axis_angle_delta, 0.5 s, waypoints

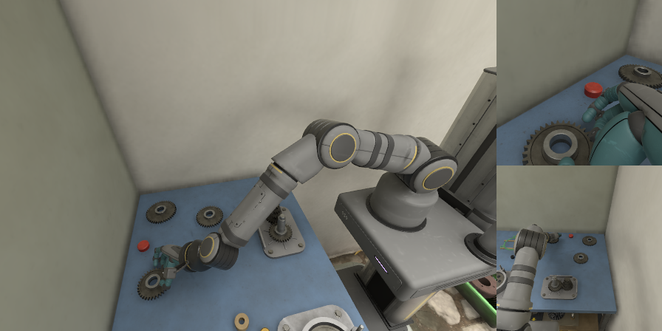R 711 -7 31, 61 21 -77, 33 -94 0, 28, tips 13 11 91, 13 67 92, 5 36 62. Base. Camera 554 322 586, -18 -78 -60, -97 23 -1

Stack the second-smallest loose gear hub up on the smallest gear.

position: 1.9 0.4 -2.3; rotation: 0.98 0.17 0.11 0.4; gripper: 2.8; thumb: 0.0 0.0 0.0; index: -0.1 0.0 0.0; middle: 0.0 0.0 0.0
base: 0.0 0.0 0.0
